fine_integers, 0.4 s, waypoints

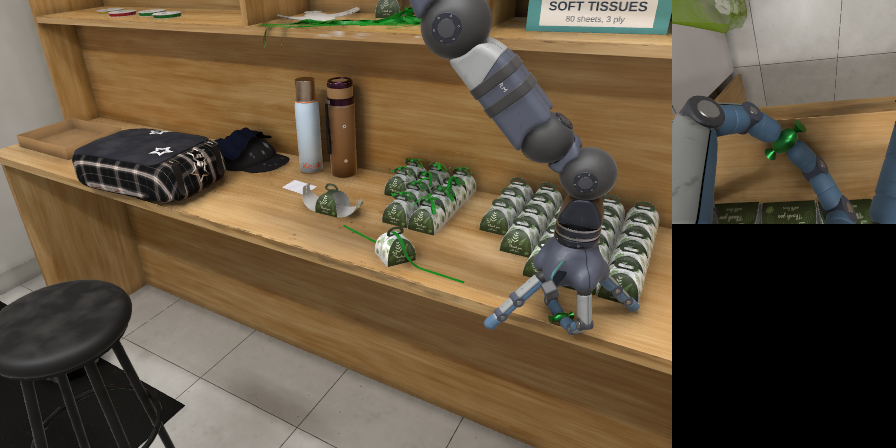R 325 37 -3, 0 0 -100, -64 77 0, 13, tips 0 -15 131, 114 0 130, 1 14 131, -115 0 129. Base. Camera 418 -697 547, -50 72 -47, 84 55 -5
32502,3706,-266,-10660,29520,-7,1306,0,-1489,13081,11413,0,12960,55,1417,13075,-11512,23,12871,0,0,0

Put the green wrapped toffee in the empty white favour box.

32151,3699,-591,-10661,29528,53,1063,0,-1431,13035,10718,0,13550,-44,1270,13019,-10747,24,13529,-30,33,0
